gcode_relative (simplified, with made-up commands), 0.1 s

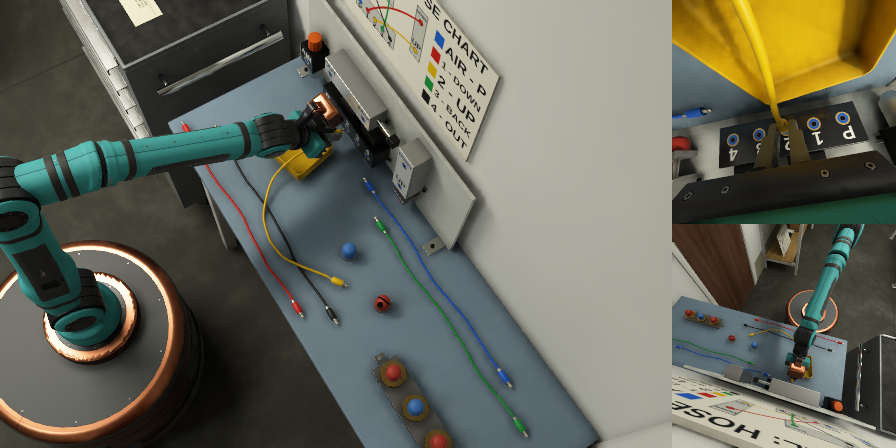R 780 -224 71, 74 -15 -65, 19 98 0, 13. Camera 160 -844 1600, 28 27 -92, 72 -69 2

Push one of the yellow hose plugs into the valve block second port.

G91 G1 X4.5 Y-1.1 Z0.2 A0.0 B0.0 C0.0 S0.0
